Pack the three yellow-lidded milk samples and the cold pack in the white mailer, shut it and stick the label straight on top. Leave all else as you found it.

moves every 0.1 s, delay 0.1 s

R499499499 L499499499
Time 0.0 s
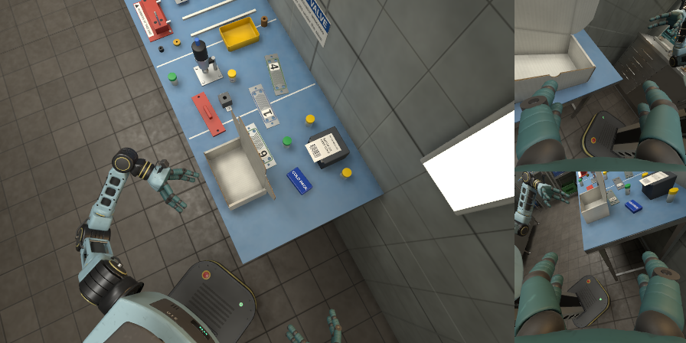C574 R538739206464556575593528524112t519434631i519566631m481566631r481434631e526761119 L443759306582541461480456412112t519566631i519434631m481434631r481566631e362771269

R499498499 L499498499
R499494499e500495500 L499494499e500495500
R499489499e500489500 L499489499e500489500
R499483499e499482500 L500482499e500482500
R499477499e500477500 L499477499e500477500
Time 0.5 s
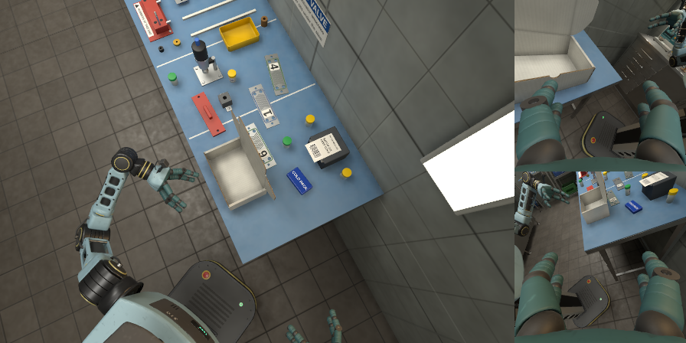C574 R538737206464556575593528524112t519434631i519566631m481566631r481434631e527758119 L443757306582541461480456412112t519566631i519434631m481434631r481566631e362768269

R499471499e502473501 L499471499e500473501
R500466499e504470501 L499467499e500471502
R500467499e503470501 L499468499e500471502
R500470499e501471500 L500470499e500472501
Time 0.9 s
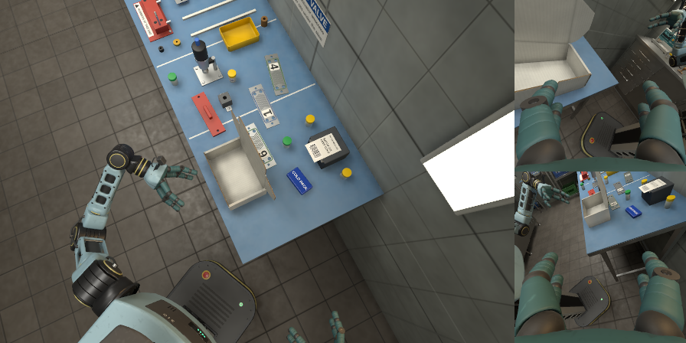C574 R538727206464556575593528524112t519434631i519566631m481566631r481434631e528749119 L443748306582541461481456412112t519566631i519434631m481434631r481566631e362759269

R499472499e500472500 L500471499e500472500
R499472499e499472500 L499471499e500472500
R499471499e500472500 L499471499e500471500
R499471499e500472500 L499471499e500472500
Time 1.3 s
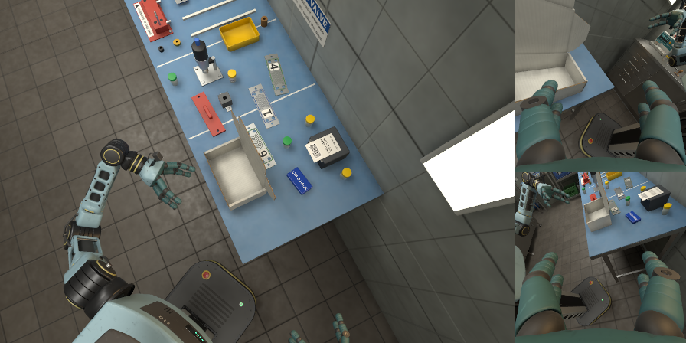C574 R538718206464556575593528524112t519434631i519566631m481566631r481434631e528739119 L443739306582541461481456412112t519566631i519434631m481434631r481566631e362750270

R499472499e500472500 L499472499e500472500
R499471499e500472500 L499471499e500472500
R499472499e499472500 L499472499e500472500
R499472499e499472500 L499472499e500472500
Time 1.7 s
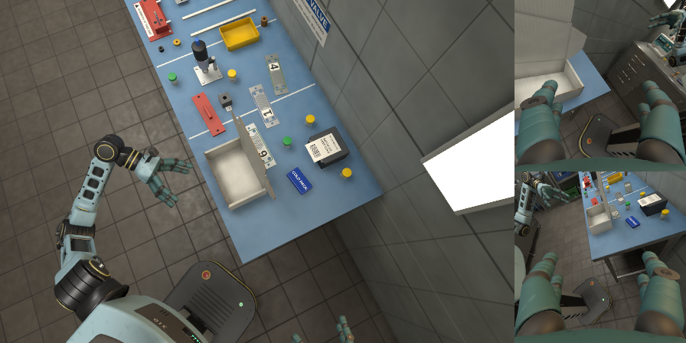C574 R538709206464556575593528524112t519434631i519566631m481566631r481434631e528730119 L443730306582541461481456412112t519566631i519434631m481434631r481566631e362741270

R499472499e499472500 L499472499e500472500
R499472499e500472500 L499472499e500472500
R499472499e500472500 L499472499e500472500
R499471499e500472500 L499471499e500472500
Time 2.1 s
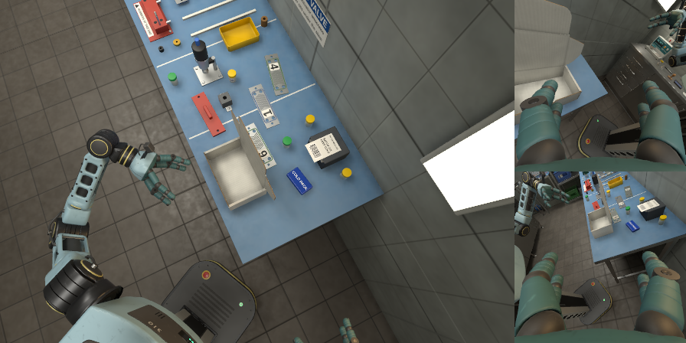C574 R538700206464556575593528524112t519434631i519566631m481566631r481434631e528721119 L443721306582541461481456412112t519566631i519434631m481434631r481566631e362732269

R499471499e500472500 L500471499e500472500
R499472499e499472500 L500472499e500472500
R499472499e499472500 L499472499e500472500
R499473499e499473500 L499472499e500472500
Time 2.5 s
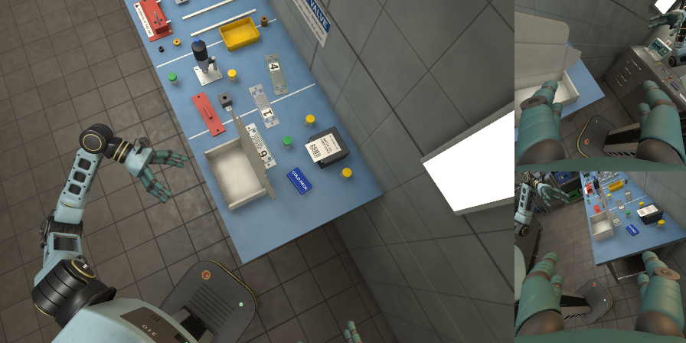C574 R538691206464556575593528524112t519434631i519566631m481566631r481434631e528712119 L443712306582541461481456412112t519566631i519434631m481434631r481566631e362723269

R499475499e498474500 L499475499e500473499
R499479499e496477499 L499479499e500475497
R499485499e496483499 L499486499e500482498
L499492499
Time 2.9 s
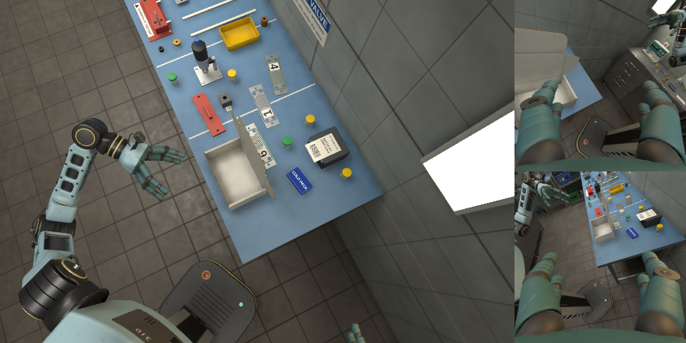C574 R538683206464556575593528524112t519434631i519566631m481566631r481434631e527705119 L443704306582541461480456412112t519566631i519434631m481434631r481566631e362715269

hold
hold
hold
R499498500501500501500
R499496503503500506500
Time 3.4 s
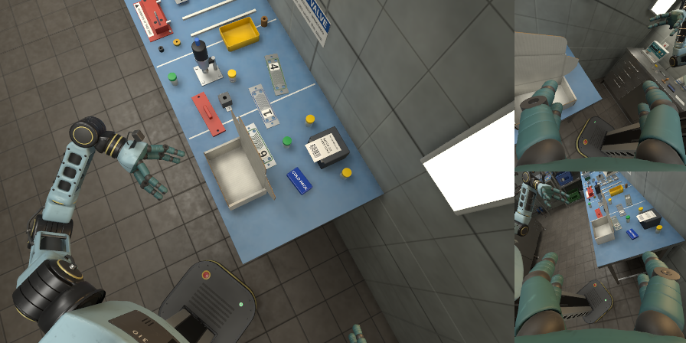C574 R538682206464556575593528524112t519434631i519566631m481566631r481434631e526704119 L443703306582541461481456412112t519566631i519434631m481434631r481566631e362714269

R498491508507501515500
R500485515511503527500e497506504
R505477521516505541500e495509505
R516471526519507556500e494512506
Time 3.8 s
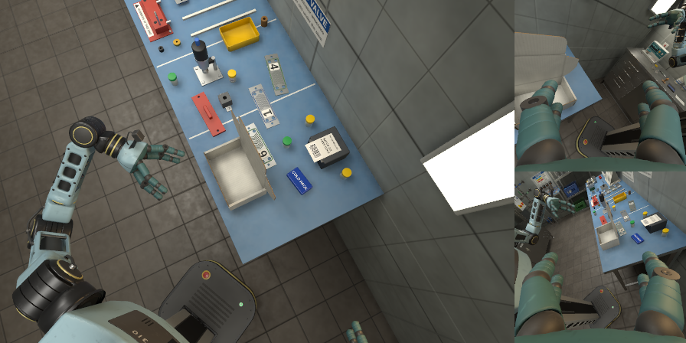C574 R537679209456542579587542526112t519434631i519566631m481566631r481434631e526705120 L443703306582541461481456412112t519566631i519434631m481434631r481566631e362714269

R533468528521510570500e492516509
R559474529521513585500e490519512
R588493528519517599500e487522514
R616530527515519612500e485523516
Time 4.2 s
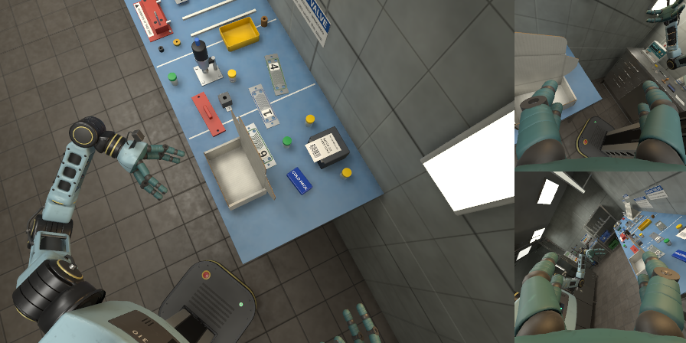C574 R549668219454485588537586534112t519434631i519566631m481566631r481434631e524710123 L443703306582541461481456412112t519566631i519434631m481434631r481566631e362714269

R632585526510522624500e483525517
R629653524504523634500e481525519 L499499499
R599720519497525640500e479525520
R553757509492526639500e481522521
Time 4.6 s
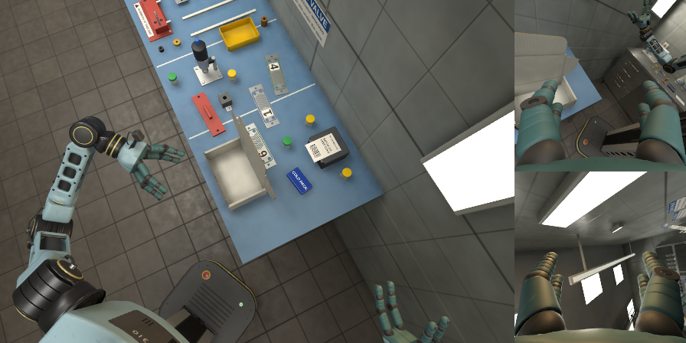C574 R592694227526456586433556549112t519434631i519566631m481566631r481434631e520718130 L443703306582541461481456412112t519566631i519434631m481434631r481566631e362714269

R512746495490528629500
R494693482491530614500
R493628474494534598500
R496575472496536585500e519498517
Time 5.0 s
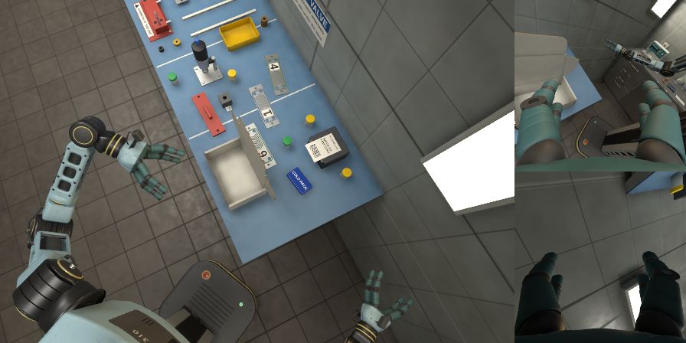C574 R601769226562533571445455570112t519434631i519566631m481566631r481434631e518722136 L442703306582541461481456412112t519566631i519434631m481434631r481566631e362714269

R493541475497537576500e522496517
R486519478496535569500e524493516
R478504481495533563500e524492515
R471492484494529558500e522491514
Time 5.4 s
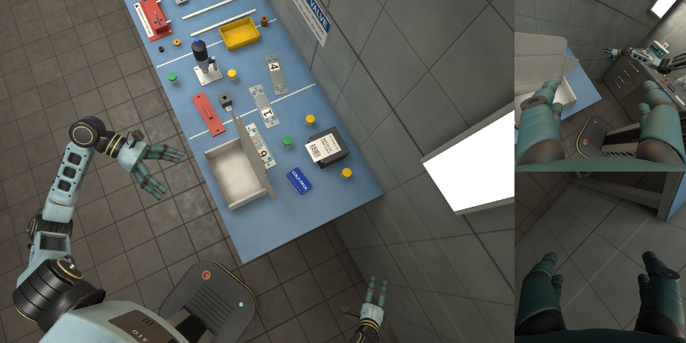C574 R598785218536579549524441577112t519434631i519566631m481566631r481434631e525720141 L443703306582541461481456412112t519566631i519434631m481434631r481566631e362714269

R467484487493525552500e520491513
R468478488493521545500e518491512
R470476490493516538500
R475476491493512531500
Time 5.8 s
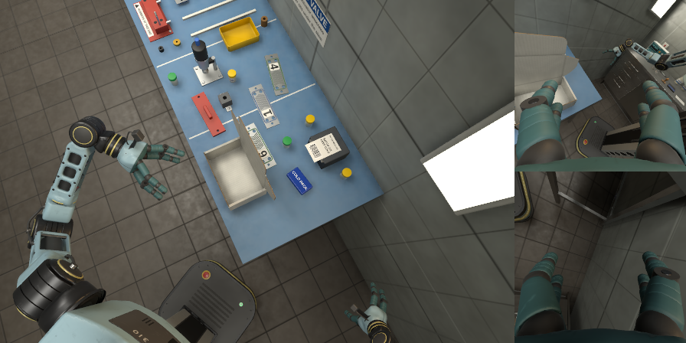C574 R587781214498592539570473566112t519434631i519566631m481566631r481434631e530718144 L443703306582541461481456412112t519566631i519434631m481434631r481566631e362714269

R480479493494508524500
R486483494495506517500
R492489496497503510500
hold
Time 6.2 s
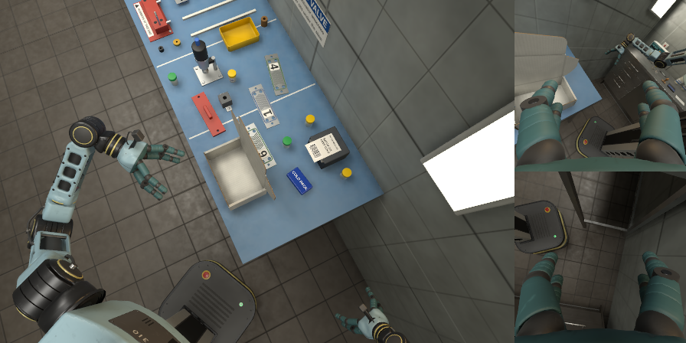C574 R580774211478591535580497559112t519434631i519566631m481566631r481434631e533716145 L443703306582541461481456412112t519566631i519434631m481434631r481566631e362714269

hold
hold
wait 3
R499499499
hold
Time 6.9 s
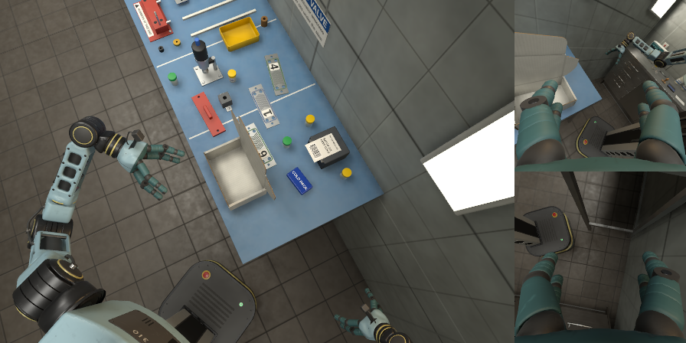C574 R580773211475591534581500559112t519434631i519566631m481566631r481434631e533716146 L443703306582541461481456412112t519566631i519434631m481434631r481566631e362714269

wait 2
B501502500
B503510500
B505522499
R497498501500500500500 B508535499
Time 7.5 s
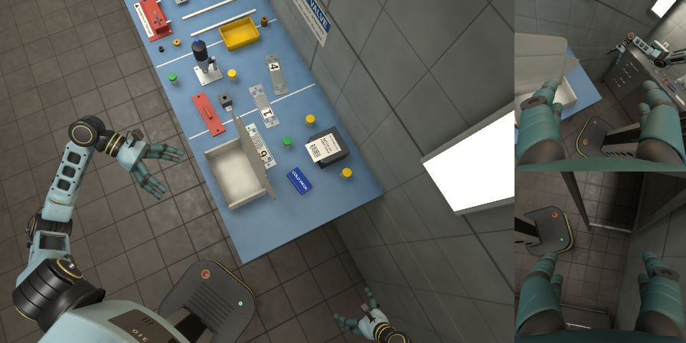C574 R578774213475591534581500559112t519434631i519566631m481566631r481434631e530716149 L441702308582542461481457412112t519566631i519434631m481434631r481566631e359714272

R495497503 B511545499
B514553499
B515559499
B516561499
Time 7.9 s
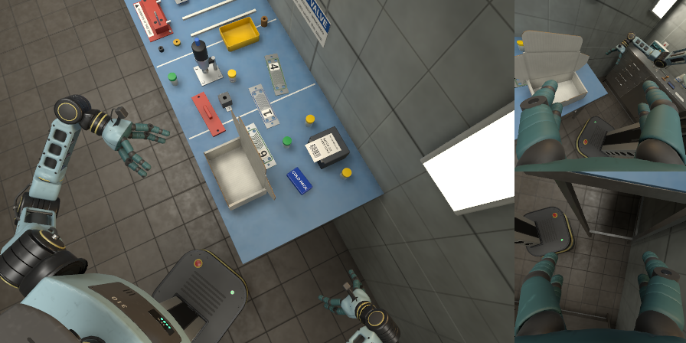C574 R564773231475591534581500559112t519434631i519566631m481566631r481434631e517716166 L427703327582541461480456412112t519566631i519434631m481434631r481566631e347714290

B516561499
B515558499
L500499498 B513553499
B511544499
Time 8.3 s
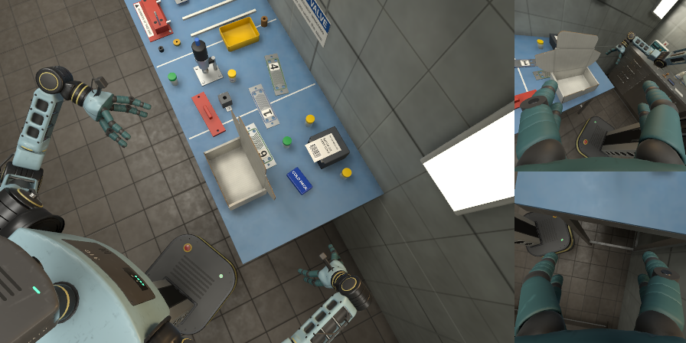C574 R549773251475591534581500558112t519434631i519566631m481566631r481434631e502716185 L412703348582541461480456412112t519566631i519434631m481434631r481566631e332714310

B509534499
B506522499
B503511500
B505506500
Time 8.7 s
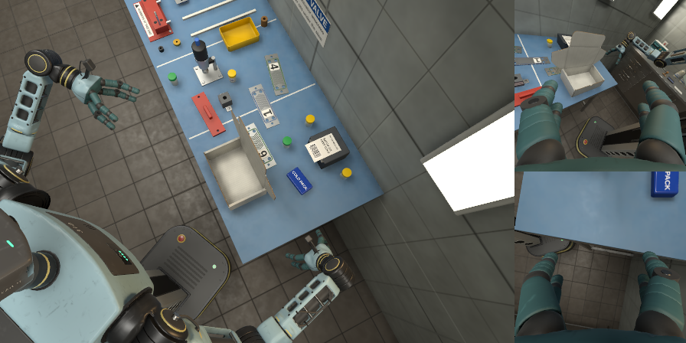C574 R542773260476591534581500558112t519434631i519566631m481566631r481434631e495716194 L406703357582541460480456412112t519566631i519434631m481434631r481566631e326714319

B512510499
B523519498
B533528498
B541535498
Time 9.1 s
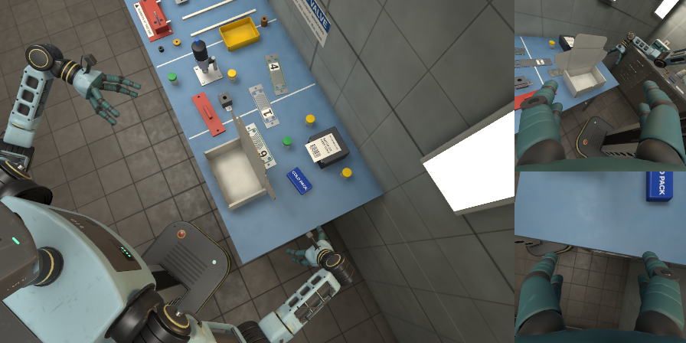C574 R543773268476590535582500558112t519434631i519566631m481566631r481434631e495716205 L407702364582542461479457412112t519566631i519434631m481434631r481566631e326714330

B546539498
B549542498
B550543497
B549542497
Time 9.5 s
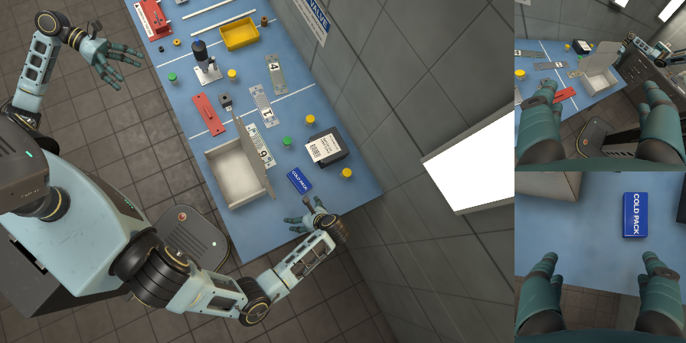C574 R542773295476591534582500557112t519434631i519566631m481566631r481434631e494716230 L407703393582541460479456413112t519566631i519434631m481434631r481566631e326714357

B546539497
B541534498
B533528498
B524521499
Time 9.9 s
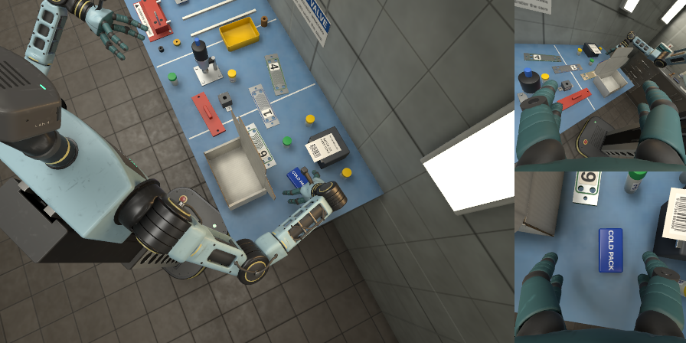C574 R542773317476591534582500557112t519434631i519566631m481566631r481434631e494716252 L408703417581541459478456413112t519566631i519434631m481434631r481566631e326714380

B514512499
hold
hold
hold
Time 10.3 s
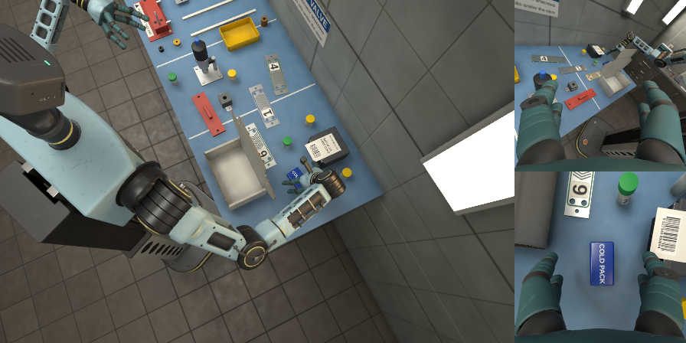C574 R542773321476591535582500557112t519434631i519566631m481566631r481434631e494716256 L408703420581541459478456413112t519566631i519434631m481434631r481566631e326714384

hold
hold
hold
hold
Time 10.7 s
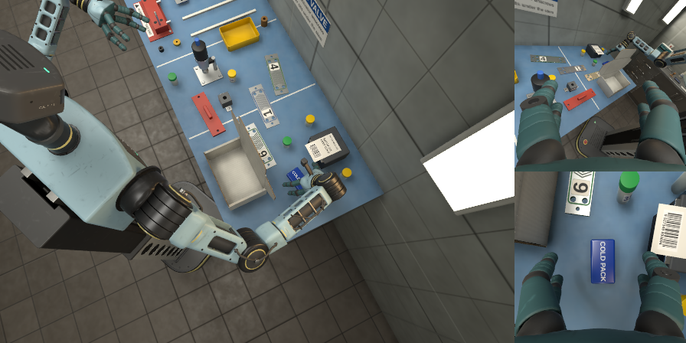C574 R543773321476591535582500557112t519434631i519566631m481566631r481434631e494716257 L408703420581541459478456413112t519566631i519434631m481434631r481566631e327714385

hold
hold
hold
hold
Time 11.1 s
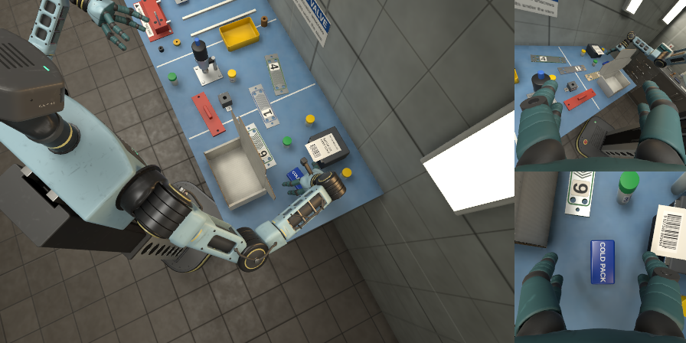C574 R542773320476591535582500557112t519434631i519566631m481566631r481434631e494716257 L408703420581541459478456413112t519566631i519434631m481434631r481566631e326714385

hold
R496508503t500509500i500491500m500491500r500509500
R493516505t500512500i500488500m500488500r500512500
R491523508t500511500i500489500m500489500r500511500
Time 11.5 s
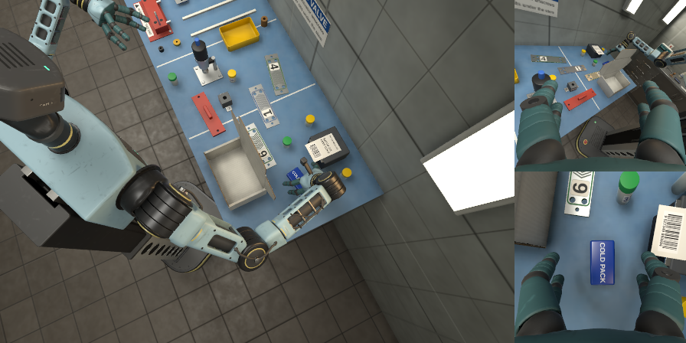C574 R542775321476591535582500557101t519442632i519559632m481559632r481441632e493717257 L408703420581541459478456413112t519566631i519434631m481434631r481566631e326714385

R491525509t500511499i500490499m500489499r500511499
R493524510t500511500i500489500m500489500r500511500
R494523509t500502500i500497500m500497500r500503500
R496520508t500506501i500490501m500490501r500510501
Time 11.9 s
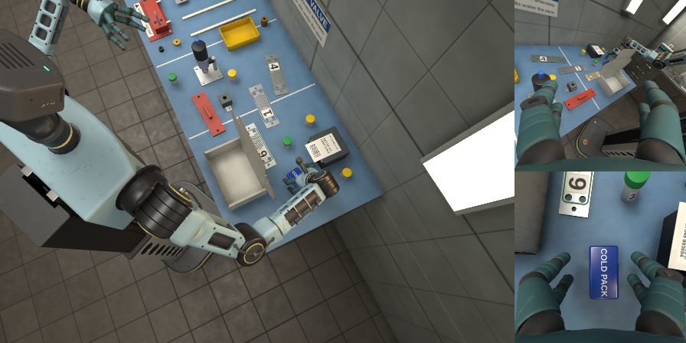C574 R540783325476591535582500557078t519453631i519548631m481548631r481452631e492719261 L408703420581541459478456413112t519566631i519434631m481434631r481566631e326714385

R497517507t500501500i500499500m500499500r500501500
R498513505t500506500i500492500m500492500r500508500
R498510504t500501499i500499499m500500499r500500499
Rt500503500i500494500m500494500r500506500
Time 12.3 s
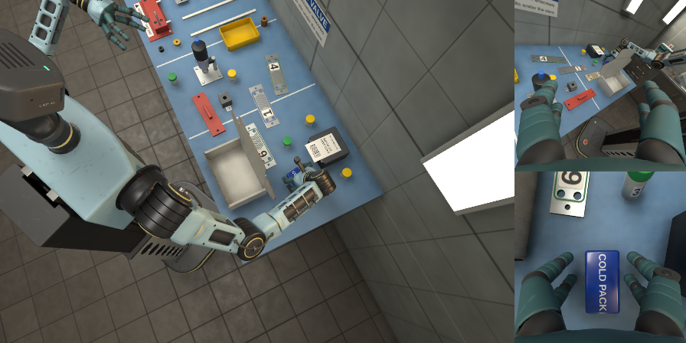C574 R539788327476591535582500557069t519457631i519543632m481543632r481457631e492720264 L408703420581541459478456413112t519566631i519434631m481434631r481566631e326714385

Rt500499500i500501500m500502500r500499500
Ri500502500
Rt500506500i500495500m500495500r500505500
Rt500511500i500489500m500489500r500511500
Rt500511500
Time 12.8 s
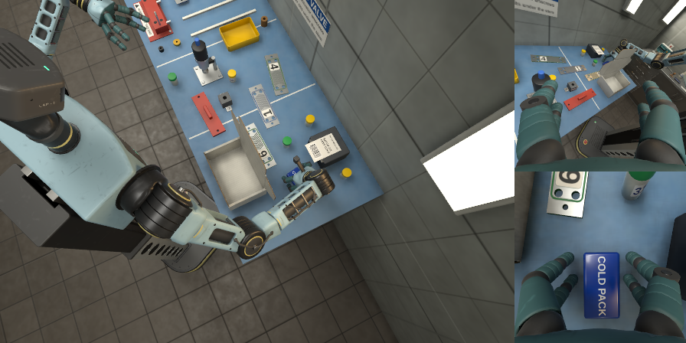C574 R539789327476591535582500557064t519460631i519540632m481541632r481460632e492720264 L408703420581541459478456413112t519566631i519434631m481434631r481566631e326714385

Rt500512500i500489500m500489500r500511500
Rt500502499i500498499m500497499r500502499
Rt500502499i500494498m500492498r500508498
Rt500504498i500490497m500486497r500514497
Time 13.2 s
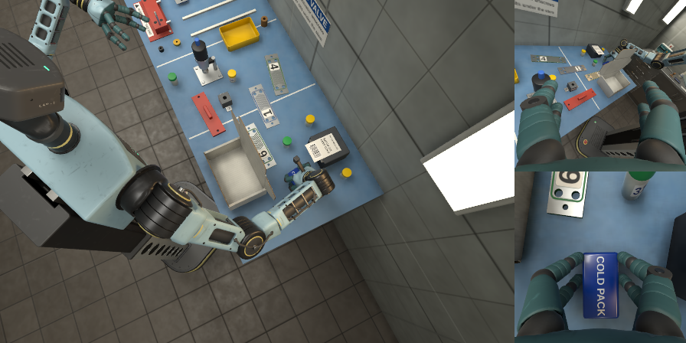C574 R539789327476591535582500557044t519470631i519531631m481534632r481466632e492720264 L408703420581541459478456413112t519566631i519434631m481434631r481566631e326714385

Rt500508498i500487497m500483496r500517496
Rt500506499
Rm500484497
R500498499
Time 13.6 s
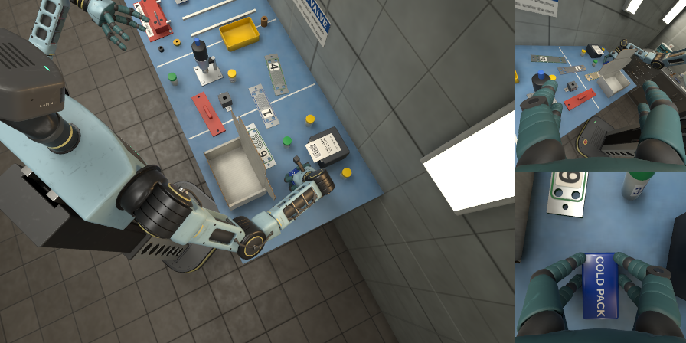C574 R539789327476591535582500557035t519474630i519525630m481533631r481467631e492720264 L408703420581541459478456413112t519566631i519434631m481434631r481566631e326714385

R500493499
R500485499
R501473497
R502463496
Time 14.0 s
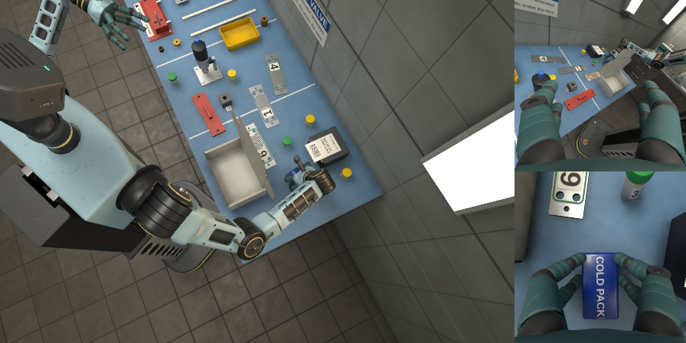C574 R539786327476591535582500557035t519474630i519525630m481533631r481467631e492719263 L408703420581541459478456413112t519566631i519434631m481434631r481566631e326714385

R502456495
R503457494
R502468496
R501482497
